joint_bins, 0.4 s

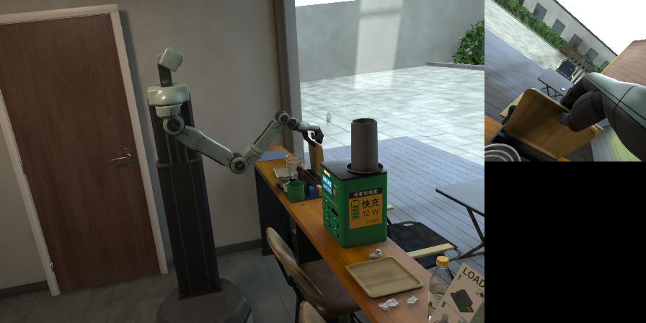R joints -92 43 91 -1 -79 3, 37 765 247, -2 31 -95, 1 95 31, 2, tips 20 45 148, 30 66 150, 8 66 150, -14 51 68. Torso joints 672. Base. Camera 2092 13 881, -94 15 -31, 19 98 -11

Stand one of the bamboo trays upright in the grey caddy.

128 127 127 128 130 128 0 128 128 128 128 128 128 128 128 128 128 128 128 128 128 128 128
